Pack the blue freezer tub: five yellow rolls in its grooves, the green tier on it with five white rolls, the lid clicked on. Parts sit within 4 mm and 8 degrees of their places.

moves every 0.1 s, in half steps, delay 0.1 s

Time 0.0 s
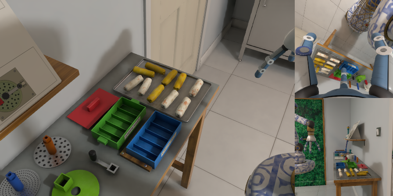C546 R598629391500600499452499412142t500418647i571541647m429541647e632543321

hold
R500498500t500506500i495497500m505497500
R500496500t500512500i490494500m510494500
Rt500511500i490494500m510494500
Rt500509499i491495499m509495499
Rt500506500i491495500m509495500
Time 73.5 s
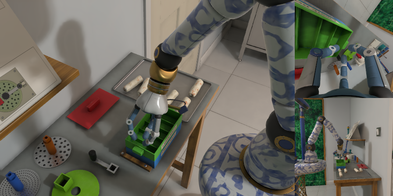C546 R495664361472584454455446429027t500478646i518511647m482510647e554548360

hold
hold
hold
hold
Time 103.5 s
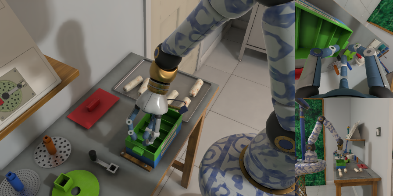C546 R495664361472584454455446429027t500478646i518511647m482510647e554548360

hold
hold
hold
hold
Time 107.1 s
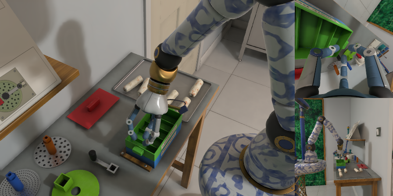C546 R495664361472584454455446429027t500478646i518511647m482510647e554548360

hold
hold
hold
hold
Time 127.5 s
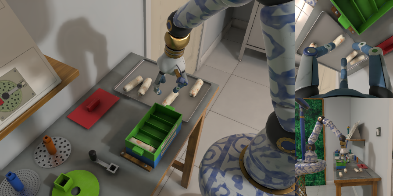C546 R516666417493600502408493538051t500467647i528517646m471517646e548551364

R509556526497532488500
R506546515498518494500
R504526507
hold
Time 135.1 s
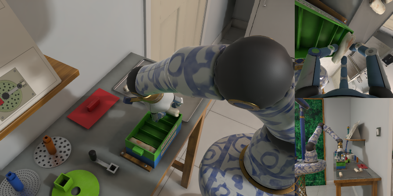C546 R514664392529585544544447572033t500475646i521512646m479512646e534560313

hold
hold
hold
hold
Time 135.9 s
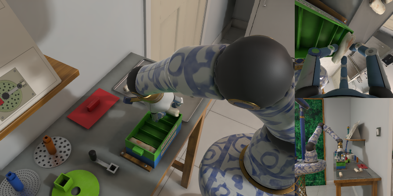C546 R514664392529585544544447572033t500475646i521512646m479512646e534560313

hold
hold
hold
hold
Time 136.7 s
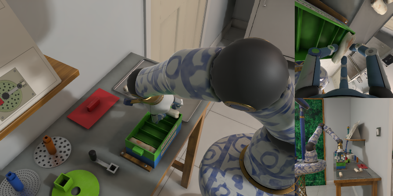C546 R515667392530585544544447572033t500475646i521512646m479512646e532562313

R500510500
hold
hold
hold
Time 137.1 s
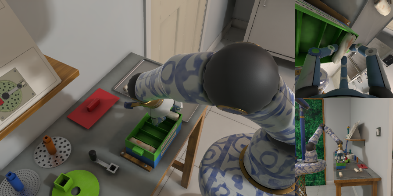C546 R515669392530585544544447572033t500475646i521512646m479512646e531563313

hold
hold
hold
hold
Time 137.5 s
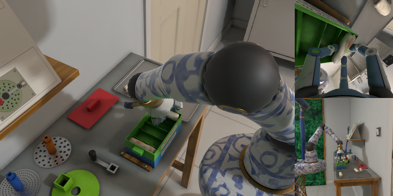C546 R515669392529585544544447572033t500475646i521512646m479512646e531563314

hold
hold
Rt500503499i498498499m500497500
Rt500502500i499499500m500499500
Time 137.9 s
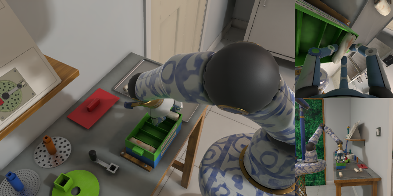C546 R515669392529585544544447572033t500475646i521512646m479512646e531563314

Rt500499500i501500500m500501500
Ri501500500m499501500
Rt500498500i502501500m498501500
Rt500498500i503501500m497501500
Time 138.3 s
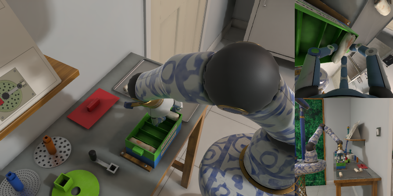C546 R515669392529585544544447572036t500473647i522512646m478513646e531563314

Rt500497500i504502500m496502500
Rt500494499i506503500m495503500
Ri505503500m495502500
Rm497502500
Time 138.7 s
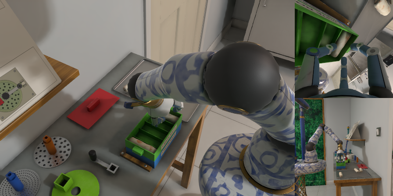C546 R515669392529585544544447572046t500468647i526515646m474515646e531563314

Rt500499500
R501480502
R503452503500498500500i500501500m499500500
R517442522495484504500
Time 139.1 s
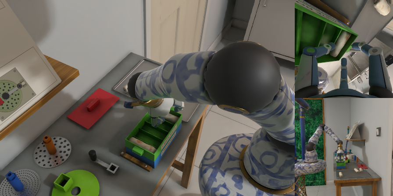C546 R514666392529585544544447572050t500466646i529516646m472517646e534560314

R535452551489462505500
R546470568483446507500
R550488569481438505500
R547500564480438503500
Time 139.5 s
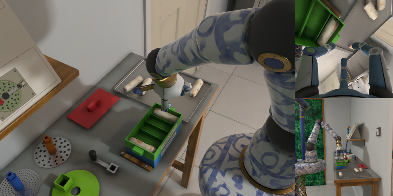C546 R521658402512590541522457587051t500466646i529517646m471516646e553546331

R541506559482442501500
R537508558483446499500
R539512560482444495500
R539516560481444493500
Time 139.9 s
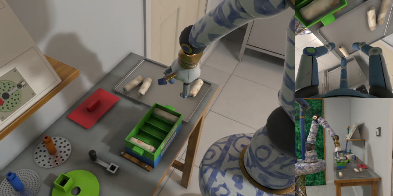C546 R528659413497595531488469594051t500466646i529517646m471516646e562543345

R542522563481440493500
R542528563481436491500
R540534562480436487500e463534583
R536540556482438486500e461540584
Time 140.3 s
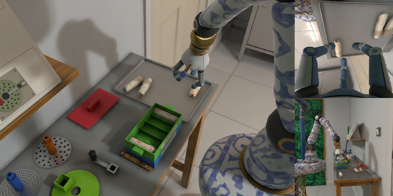C546 R537664427492599512442485580051t500466646i529517646m471516646e556548364

R530544548486444487500
R525542537490454488500
R520540526495468491500
R511536518498482494500
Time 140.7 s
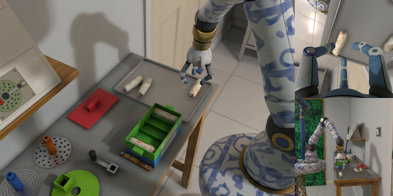C546 R542672435497600501417497556051t500466646i529517646m471516646e552554376

R507522509
hold
R499500498500500500500
hold
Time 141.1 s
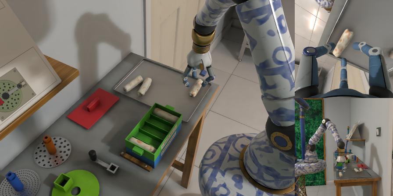C546 R544677438500600500413500549051t500466646i529517646m471516646e550558380

R500500500
hold
hold
hold
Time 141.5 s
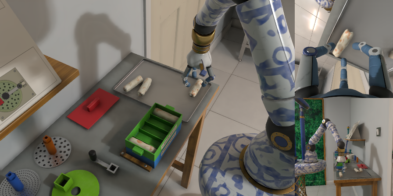C546 R544677437500600500413500549051t500466646i529517646m471516646e550558380

hold
hold
hold
hold
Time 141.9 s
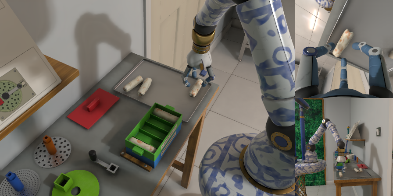C546 R544677437500600500413500549051t500466646i529517646m471516646e550558380

hold
hold
hold
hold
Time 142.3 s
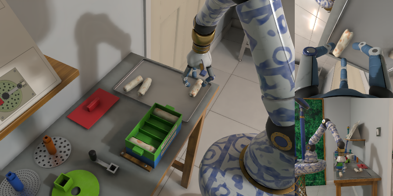C546 R544677437500600500413500549051t500466646i529517646m471516646e550558380

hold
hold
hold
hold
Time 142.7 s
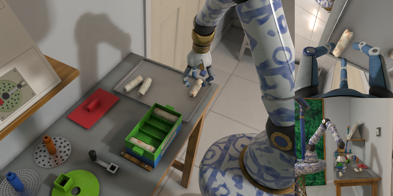C546 R544677437500600500413500549051t500466646i529517646m471516646e550558380

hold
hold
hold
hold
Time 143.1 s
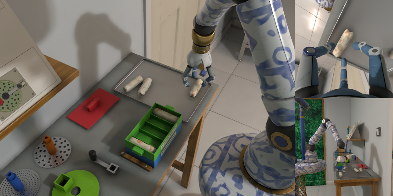C546 R544677437500600500413500549051t500466646i529517646m471516646e550558380

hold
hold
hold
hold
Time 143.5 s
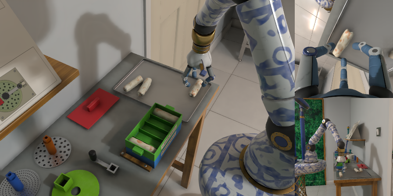C546 R544677437500600500413500549051t500466646i529517646m471516646e550558380

R500516500
R500532500
R500536500
R502530499
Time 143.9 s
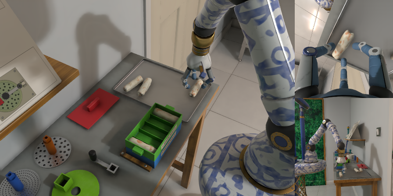C546 R544682437500600500413500549051t500466646i529517646m471516646e549560383

R502518499
R500506500
hold
hold
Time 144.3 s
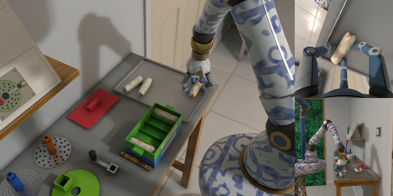C546 R544685437500600500413500549051t500466646i529517646m471516646e549561385

hold
hold
Rt500504500i497498500m503498500
Rt500509500i492495500m508496500
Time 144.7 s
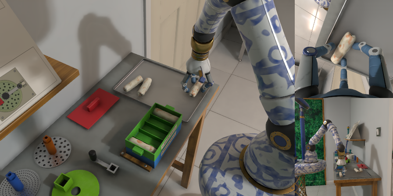C546 R544685437500600500413500549051t500467646i529517646m471516646e549561385

Rt500511500i490494500m510495500
Rt500502499i497498499m503499499
Rt500501499i498498499m502498499
Rt500504498i496497498m503496498
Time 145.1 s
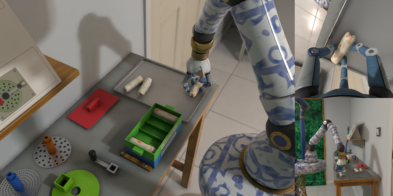C546 R544685437500600500413500549037t500473646i522514646m478514646e549561385

Rt500506499m503496499
R500498500i497497499
R500488500
R500464500t500504499
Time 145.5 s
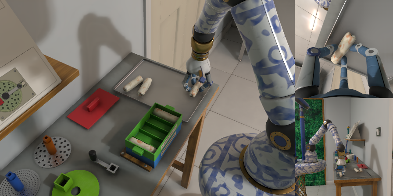C546 R544685437500600500413500549034t500474646i520513646m479513646e549561385

R493440490500494500500i499496500
R476426465500478500500
R460426438500462500500
R446438417500446500500i497498499m503498500
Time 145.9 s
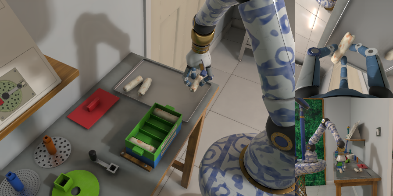C546 R541672433500600500408500540033t500474646i521512646m479512646e553552372

R439454407500438500500
R435464402498434499500
R432470398498432499500
R432478398498434501500
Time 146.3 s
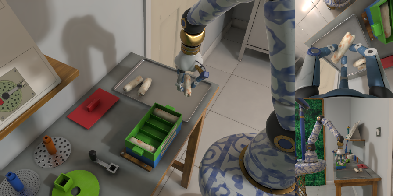C546 R530663416500600501400500501032t500474646i520512646m480512646e558547361

R433482400498434501500
R433486400498434501500
R432494396498434501500
R434500398498436501500m501497499
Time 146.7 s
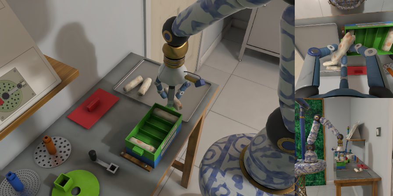C546 R516659394500600500412500453032t500474646i520512646m481512646e562544353

R439506407498442501500
R449514421496450501500
R460520437496462501500
R471524456498478501500
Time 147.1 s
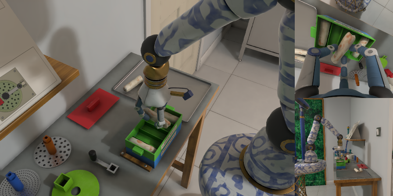C546 R503660374500600500439500421032t500474646i520512646m480512646e559544349

R483522476
R493512490
hold
hold
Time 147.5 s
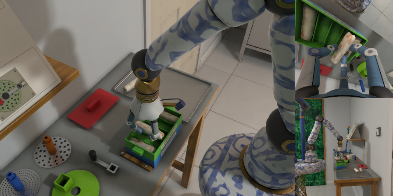C546 R499665368500600499447499415032t500474646i519512646m480512646e554546349

R501498502500498500500
Ri499497499
hold
hold
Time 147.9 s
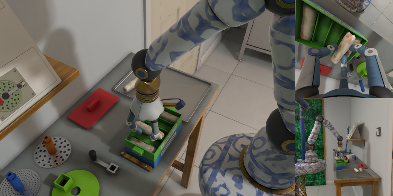C546 R499664368500600499448499415032t500474646i520512646m480512646e554546349

hold
Ri498499499m501499499
hold
hold
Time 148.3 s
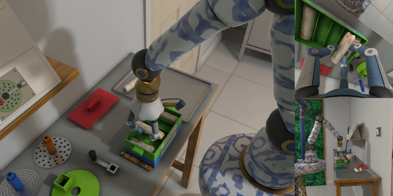C546 R499664368500600499448499415032t500474646i519512646m480512646e554546349

hold
hold
hold
hold
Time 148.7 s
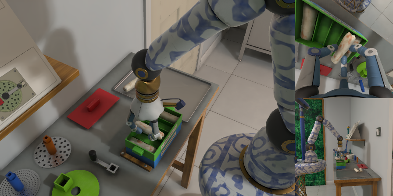C546 R499664368500600499448499415032t500475646i519512646m480512646e554546349

hold
Ri500497499
hold
hold
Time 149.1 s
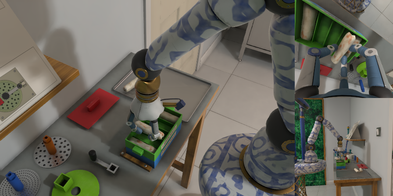C546 R499664368500600499448499415032t500474646i519512646m480512646e554546349

hold
R500502500
R500516500
R499532498e477510500
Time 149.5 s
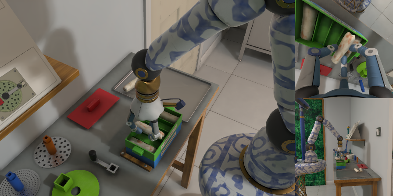C546 R499665368500600499448499415032t500474646i520512645m481512646e553546350

R499534498e475510501
R499526498e480508502
R501514502
hold
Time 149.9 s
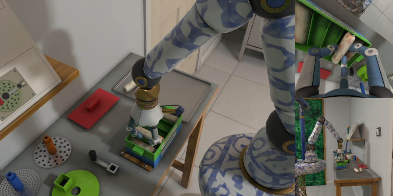C546 R499671368500600499448499415032t500474646i520512645m481512646e549548350

hold
hold
hold
Ri499499500m500497500
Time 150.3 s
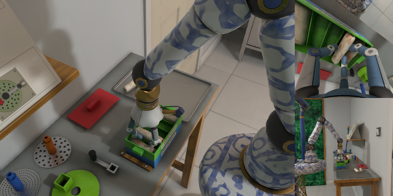C546 R499672368500600499448499415032t500474646i520512645m481512646e549548350

hold
hold
hold
hold
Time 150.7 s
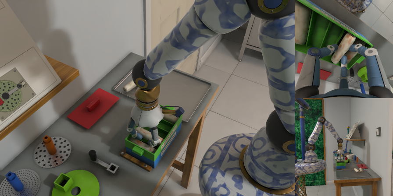C546 R499672368500600499448499415032t500474646i519512646m480512646e549548350

hold
Rt500503499m501498499
Rt500501500i500499500m500499500
Rt500499500i501500500m499500500
